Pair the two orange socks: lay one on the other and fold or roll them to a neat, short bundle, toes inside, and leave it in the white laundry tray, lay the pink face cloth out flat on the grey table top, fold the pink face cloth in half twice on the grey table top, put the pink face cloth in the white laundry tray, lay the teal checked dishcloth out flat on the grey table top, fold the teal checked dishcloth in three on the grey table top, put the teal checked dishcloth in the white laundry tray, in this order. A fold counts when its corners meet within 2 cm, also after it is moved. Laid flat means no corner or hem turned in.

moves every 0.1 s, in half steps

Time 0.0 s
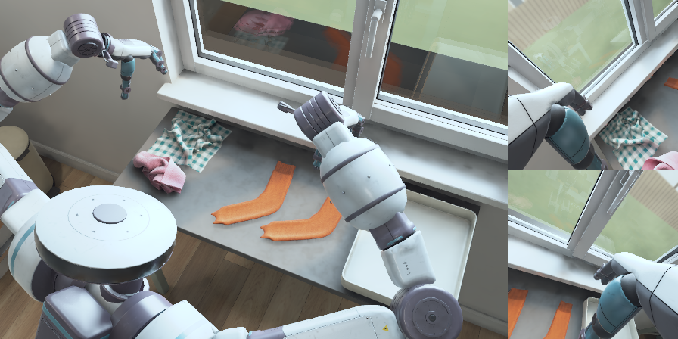C553 R540750454500600500566500575119t521486652i530630654m506630655e572737338 L407749520500600500434500425119t521514652i530370654m506370654e292748473

hold
E495510
E483532
E470558
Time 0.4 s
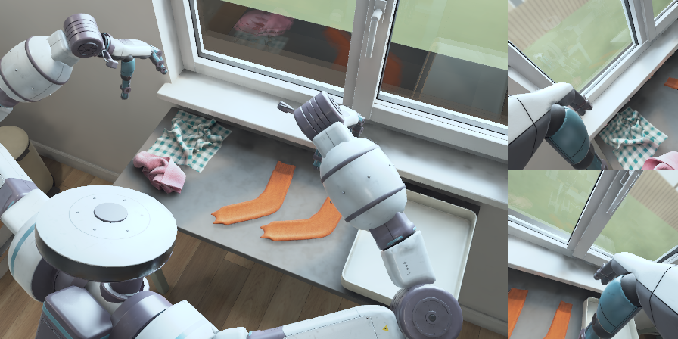C553 R540750454500600500566500575119t521486652i530630654m506630655e572737338 L407749520500600500434500425119t521514652i530370654m506370654e292748473

E464571
E469562
hold
hold
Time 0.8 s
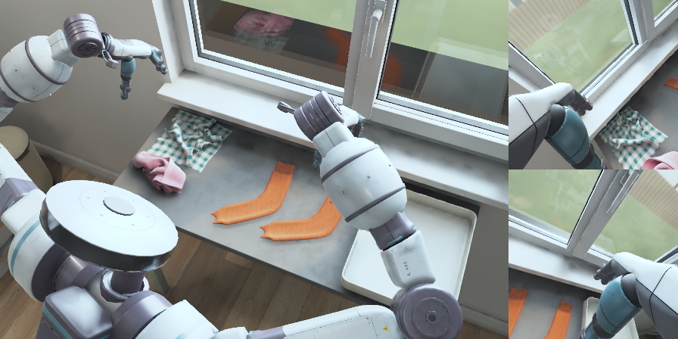C553 R540750454500600500566500575119t521486652i530630654m506630655e572737338 L407749520500600500434500425119t521514652i530370654m506370654e292748473

hold
hold
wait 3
B499499501
B497495504
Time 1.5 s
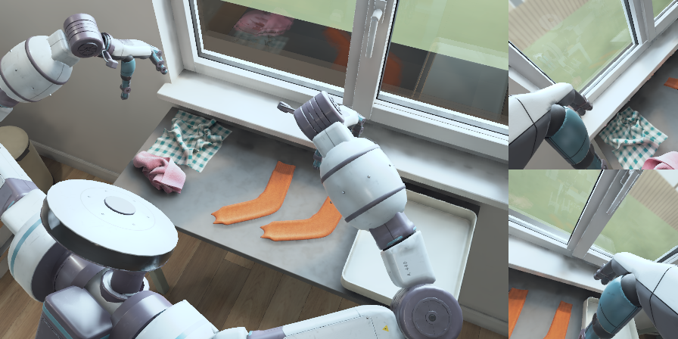C553 R540750454500600500566500575119t521486652i530630654m506630655e572737338 L407749520500600500434500425119t521514652i530370654m506370654e292748473

B494490508
B491484513
B488478518
B485473522
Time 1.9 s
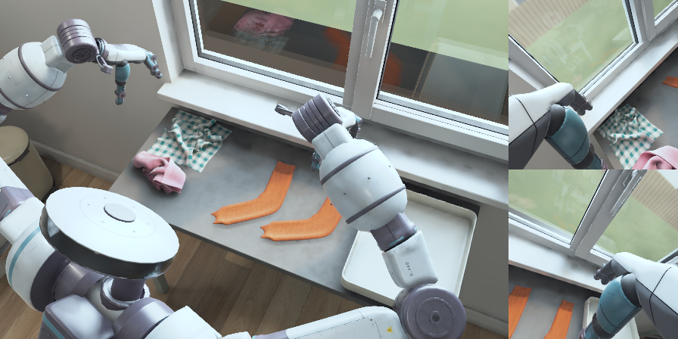C553 R538750453500600500564500577119t521486652i530630654m506630655e574737337 L403749514500600500436500423119t521514652i530370654m506370654e289748463

B483469525
B482466527
B480463530
B479461531
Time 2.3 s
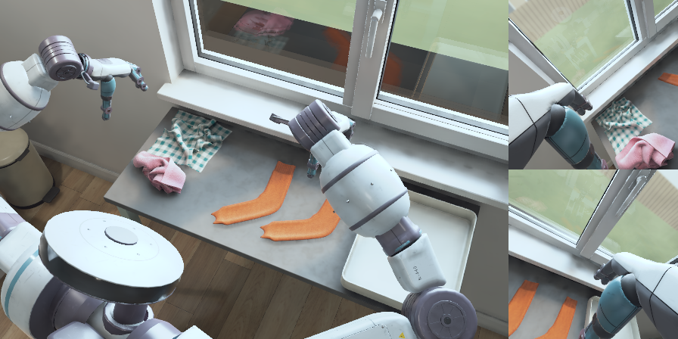C553 R534750449500600500558500582119t521486652i530630654m506630655e579737336 L394749500500600500443500418119t521514652i530370654m506370654e285748440

B479460532
B479460532
B479461531
B480463529
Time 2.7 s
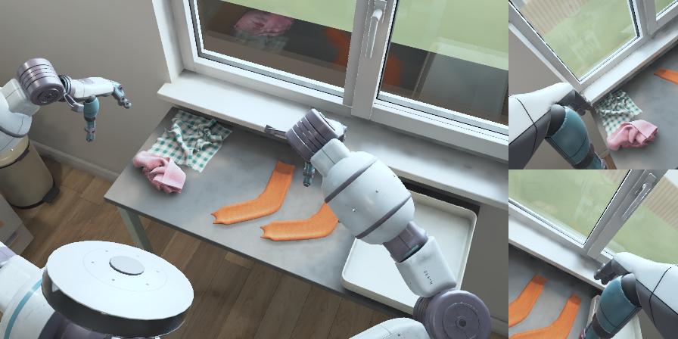C553 R530750443500600500550500587119t521486652i530630654m506630655e585737335 L386749481500600500450500413119t521514652i530370654m506370654e283748412

B482466527
B484470525
B485474522
B488478518
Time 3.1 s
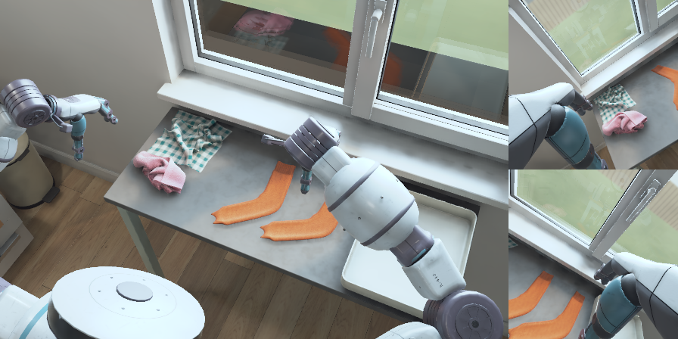C553 R527750438500600500544500590119t521486652i530630654m506630655e589737335 L381749466500600500457500410119t521514652i530370654m506370654e283748389

B491483514
B494489509
hold
hold
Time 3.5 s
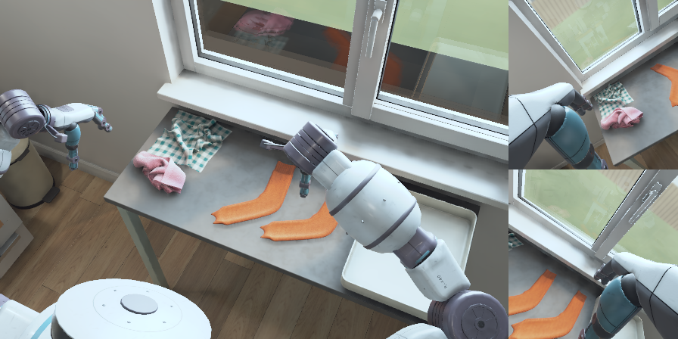C553 R526750436500600500541500591119t521486652i530630654m506630655e591737335 L379749460500600500459500409119t521514652i530370654m506370654e283748381

hold
R498496501e498506505 L498498501 B500500500
R501482497e492522517 L501482497e498482496
R501464497e486528526 L500462496502500499500e497460493
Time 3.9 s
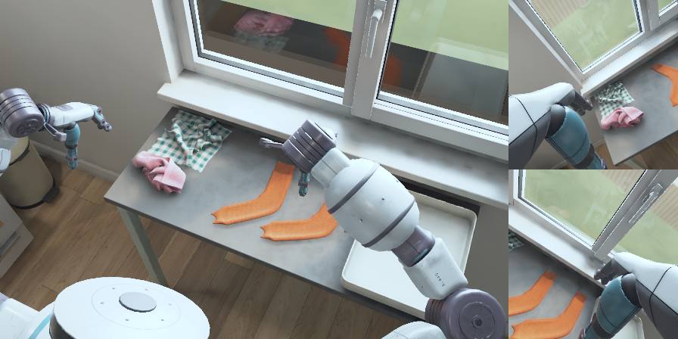C553 R526749437500600500541500591119t521486652i530630654m506630655e590739336 L379748460500600500459500409119t521514652i530370654m506370654e283747381

R499454498e482518528 L501452497e496442491
R498458501e482508523 L500456500e496440491
R499472503e486506517 L499474503498500501500
Re491512513 L502488504
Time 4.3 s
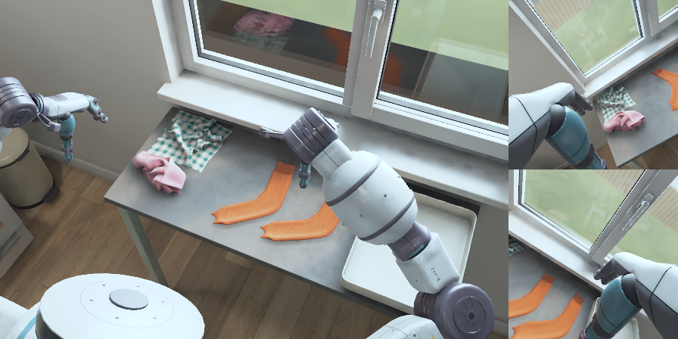C553 R526740436500600500541500591119t521486652i530630654m506630655e587741341 L379739460500600500459500409119t521514652i530370654m506370654e282735379

hold
R501498502 L501498502
R500492500 L498494501
R499490498e498494501 L497492499e499492498
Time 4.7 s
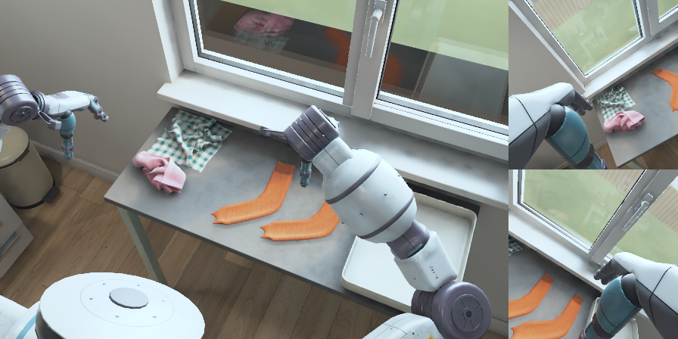C553 R526740437500600500541500591119t521486652i530630654m506630655e587742342 L379739461500600500459500409119t521514652i530370654m506370654e282734378

R499492498 L499490498e500492500
R500492500 L500490500e498486496
R500494500 L500494500e498488496
R500490500e496500506 L500488500e497486499
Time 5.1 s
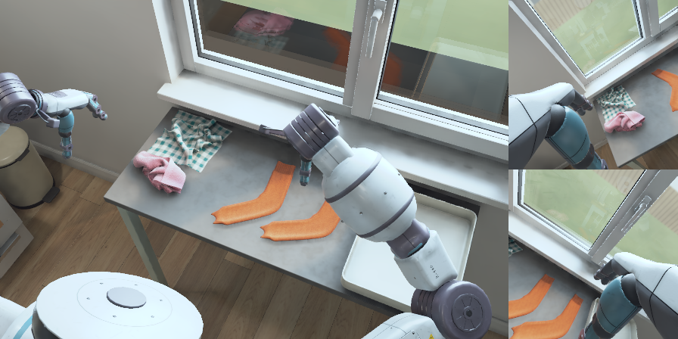C553 R526738437500600500541500591119t521486652i530630654m506630655e586741342 L379737460500600500459500409119t521514652i530370654m506370654e282731378

R500490500e494504507 L500490500
R498490501 L500490500
R500492500e497498503 L500490500e499486498
R500490500 L500490500
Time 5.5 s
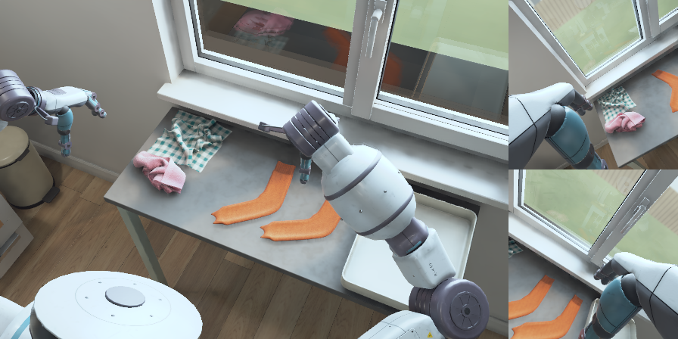C553 R526736437500600500541500591119t521486652i530630654m506630655e585741343 L379735460500600500459500409119t521514652i530370654m506370654e282729378

R500492500e496498502 L500492500e499488498
R500494500 L500496500
L501496502
R500500500
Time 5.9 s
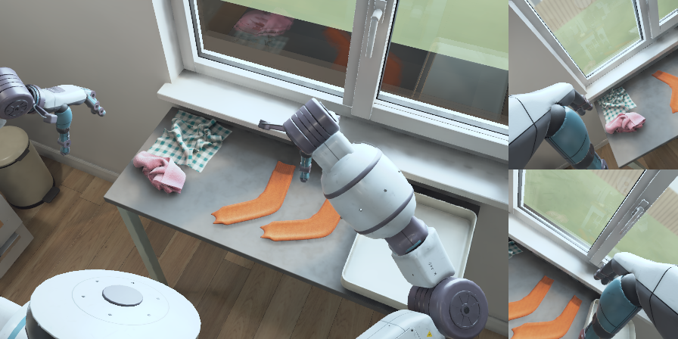C553 R526735437500600500541500591119t521486652i530630654m506630655e585741343 L379734460500600500459500409119t521514652i530370654m506370654e282727377

L500498500
hold
R500500500
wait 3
Li498500500m500510500
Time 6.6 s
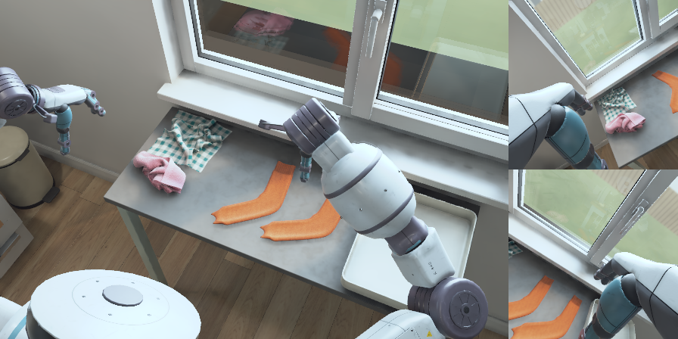C553 R526735437500600500541500591119t521486652i530630654m506630655e585741343 L379734460500600500459500409119t521514652i530370654m506370654e282727377

Li496500500m500537493
Li493500499m501564468
Li494500499m502560450
Lm503535449
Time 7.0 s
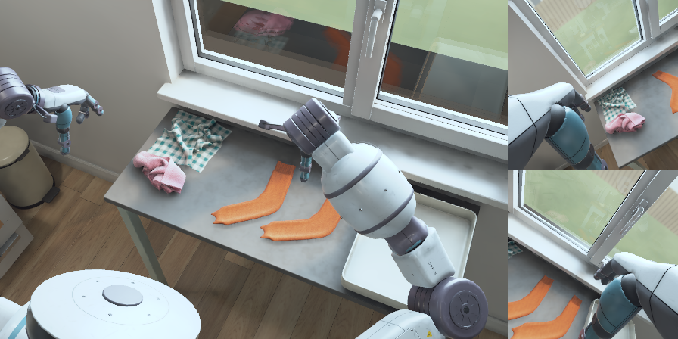C553 R526734437500600500541500591119t521486652i530630654m506630655e585741343 L379734460500600500459500409091t521514652i523371653m507434624e282727377

hold
hold
Lm500501496
hold
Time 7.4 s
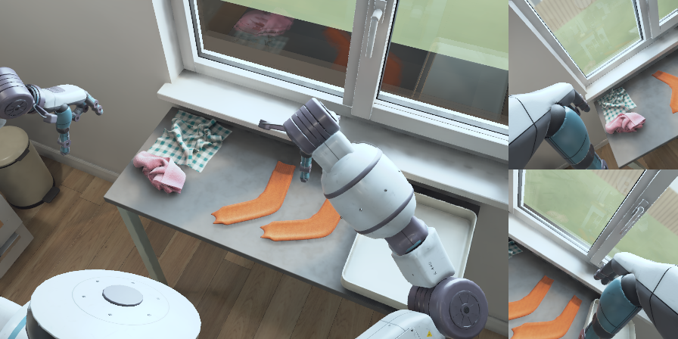C553 R526734437500600500541500591119t521486652i530630654m506630655e585741343 L379734460500600500459500409085t521514652i522371653m508446593e282727377

Ri498500500m500490500
Ri496500500m500463493
Ri493500499m501436468
Ri494500499m502440450
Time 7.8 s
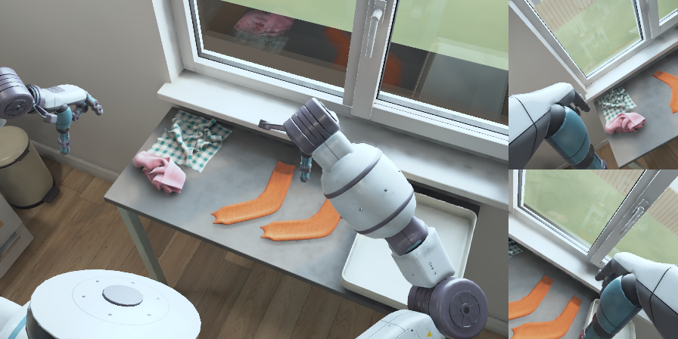C553 R526734437500600500541500591096t521486652i524629653m506576635e585741343 L379734460500600500459500409085t521514652i522371653m508446593e282727377

Rm503465449
hold
hold
Rm500499496
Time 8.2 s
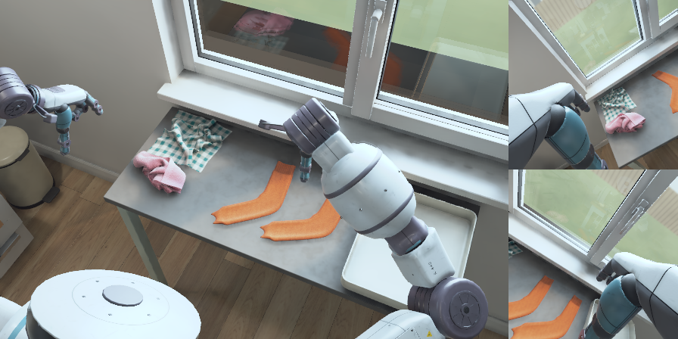C553 R526734437500600500541500591085t521486652i522629653m508554593e585741343 L379734460500600500459500409085t521514652i522371653m508446593e282727377

hold
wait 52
R500502500e500500500 L500502500e500498500
Re500496496 Le498498501
R500502500e500492491 Le498498501
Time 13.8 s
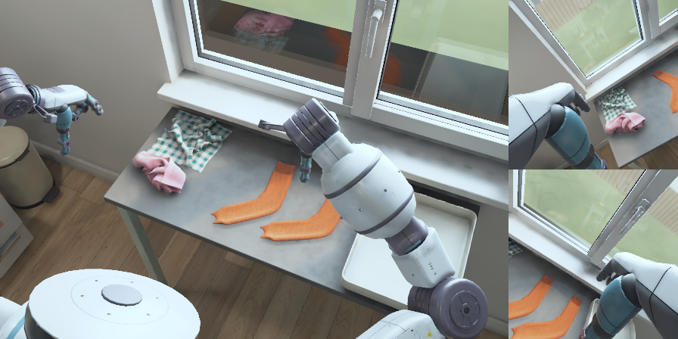C553 R526735437500600500541500591085t521486652i522629653m508554593e585741343 L379733460500600500459500409085t521514652i522371653m508446593e282726377

Re501484488 Le499498503
Re503486488 Le499500503
Re503484488 Le499500503
R499498498e502486490 L501496497e501498502
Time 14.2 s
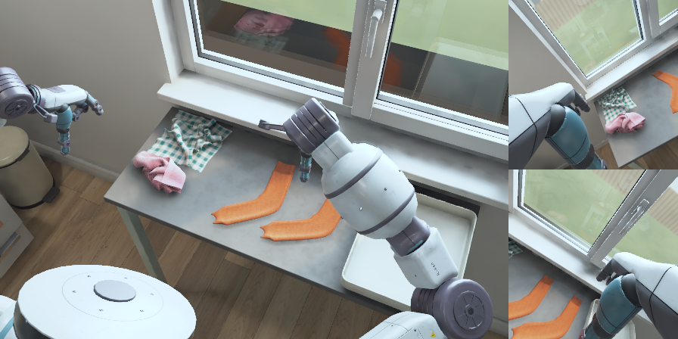C553 R526735437500600500541500591085t521486652i522629653m508554593e585737341 L379734461500600500459500409085t521514652i522371653m508446593e282726377

R500498500e499490494 Le500498500
R499500498 L499500498
R499496498
hold
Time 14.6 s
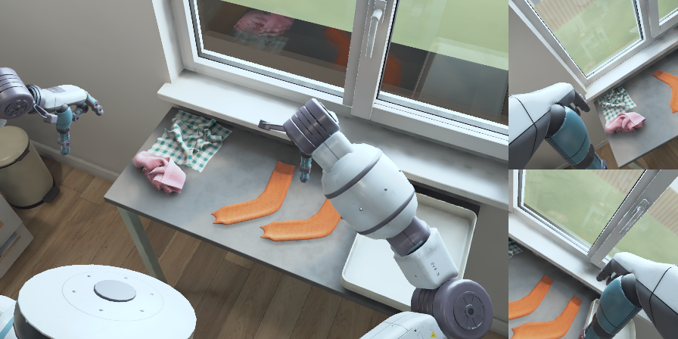C553 R526735437500600500541500591085t521486652i522629653m508554593e585737341 L379734461500600500459500409085t521514652i522371653m508446593e282727378

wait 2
E504498
E522488
E552473
E587454
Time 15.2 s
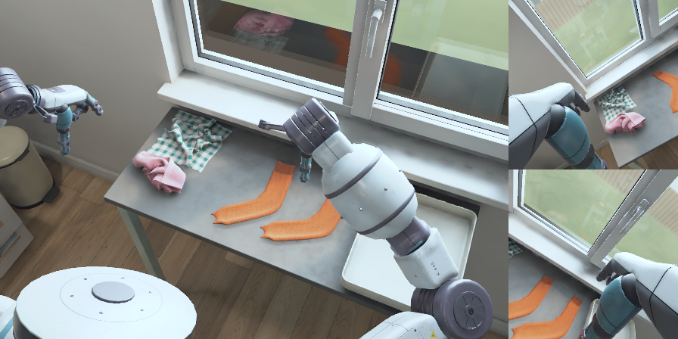C553 R526735437500600500541500591085t521486652i522629653m508554593e585737341 L379734460500600500459500409085t521514652i522371653m508446593e282727378

E619438
E641426
E651421
E648423
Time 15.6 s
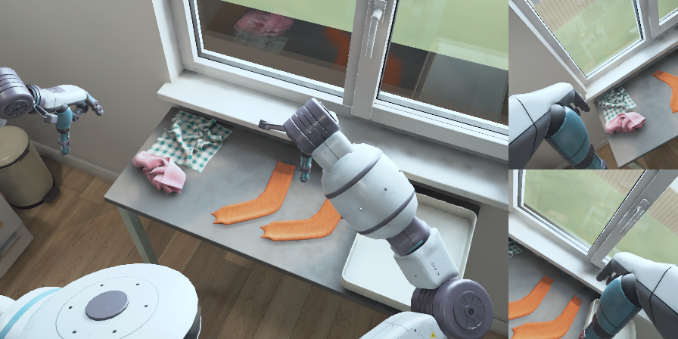C553 R526735437500600500541500591085t521486652i522629653m508554593e585737341 L379734460500600500459500409085t521514652i522371653m508446593e282727378

E633431
E606445
E569464
hold
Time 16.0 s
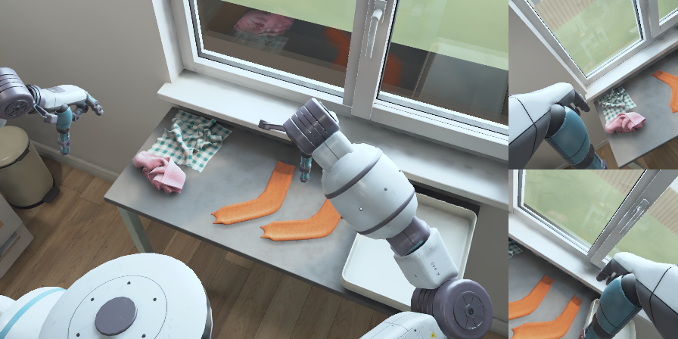C553 R526735437500600500541500591085t521486652i522629653m508554593e585737341 L379734460500600500459500409085t521514652i522371653m508446593e282727378

hold
hold
hold
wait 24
B507500500
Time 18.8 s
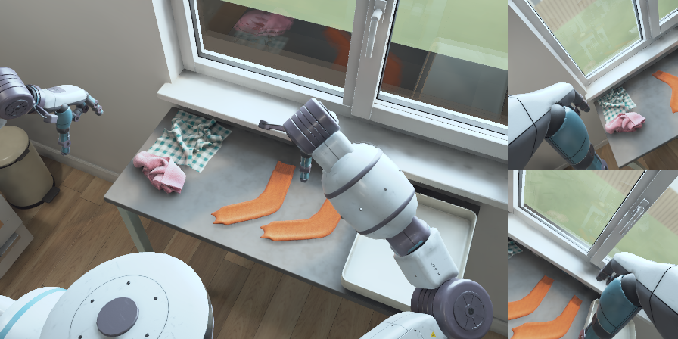C553 R526735437500600500541500591085t521486652i522629653m508554593e585737341 L379734460500600500459500409085t521514652i522371653m508446593e282727378

B519499500
B528499500
B527499500
B516499499
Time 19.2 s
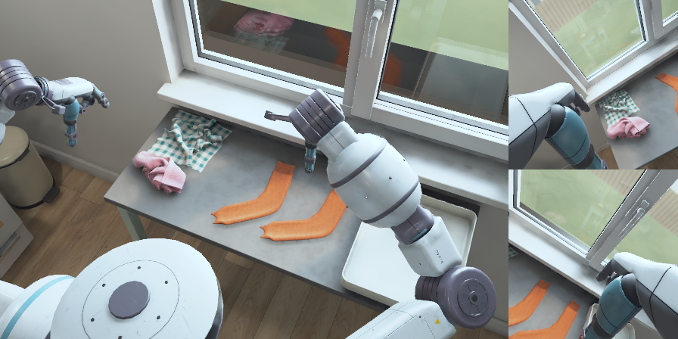C553 R530735445500600500541500591085t521486652i522629653m508554593e589737349 L383734469500600500459500409085t521514652i522371653m508446593e285727385

hold
hold
hold
hold
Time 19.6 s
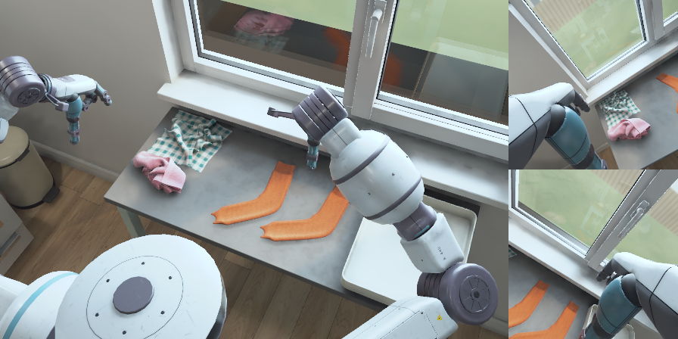C553 R530734444500600500541500591085t521486652i522629653m508554593e590737349 L383733468500600500459500409085t521514652i522371653m508446593e286727386

hold
hold
hold
hold
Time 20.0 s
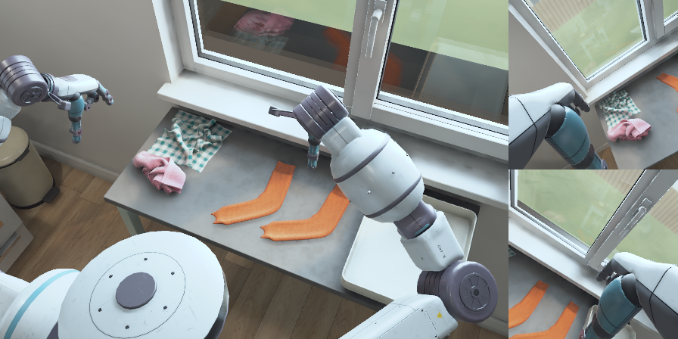C553 R531735446500600500541500591085t521486652i522629653m508554593e590737350 L384734470500600500459500409085t521514652i522371653m508446593e286727387

hold
hold
E493504
E473515
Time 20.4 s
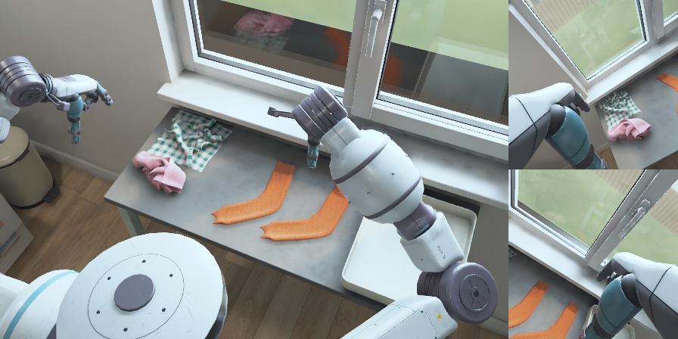C553 R531735446500600500541500591085t521486652i522629653m508554593e590737349 L384734469500600500459500409085t521514652i522371653m508446593e286727387

E441532
E406552
E376568
E356580
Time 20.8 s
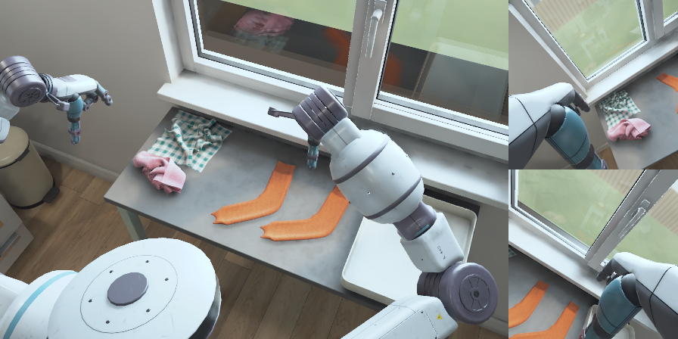C553 R531735445500600500541500591085t521486652i522629653m508554593e590737349 L384734469500600500459500409085t521514652i522371653m508446593e286727387

E349584
E354581
E372571
E401555
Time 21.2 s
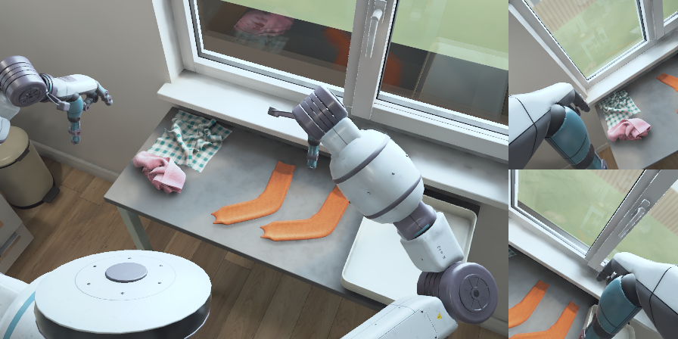C553 R531735445500600500541500591085t521486652i522629653m508554593e590737349 L384734469500600500459500409085t521514652i522371653m508446593e286727387

E438534
hold
hold
hold
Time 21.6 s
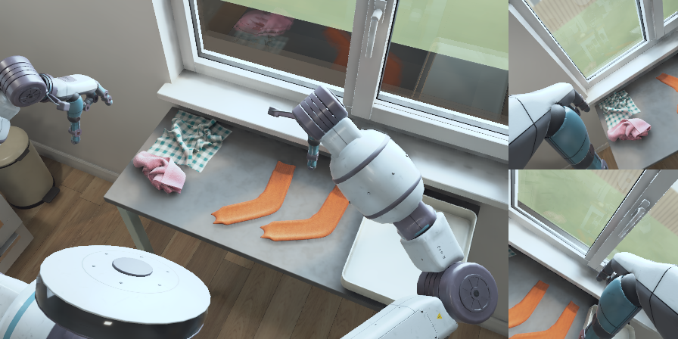C553 R531735445500600500541500591085t521486652i522629653m508554593e590737349 L384734469500600500459500409085t521514652i522371653m508446593e286727387

hold
hold
hold
L500500500500538500500t500496501i499503501
L500500500500576500500
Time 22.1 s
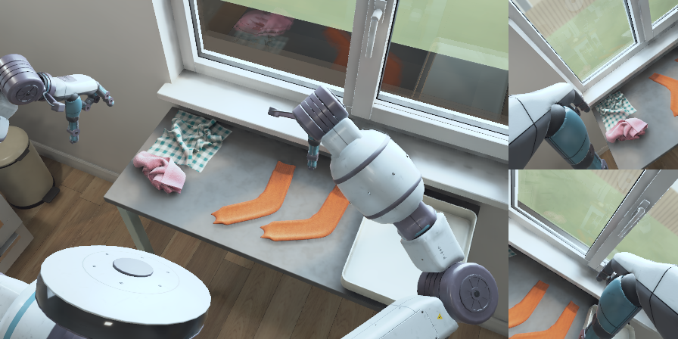C553 R531735445500600500541500591085t521486652i522629653m508554593e590737349 L384734469500600500445500417082t522512652i521372653m508446593e286729387

L499502503500592500500
L496500502498588501500
L499498498498582501500
L501496497499576498500
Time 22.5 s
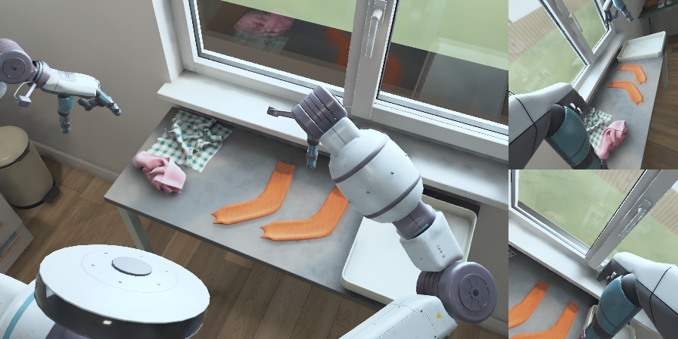C553 R531735445500600500541500591085t521486652i522629653m508554593e590737350 L383734469498600500407499463080t522510653i521374654m508446593e286717385

L501500502499570498500
L500502504499568498500
L500502504497572499500
L501502502497578499500
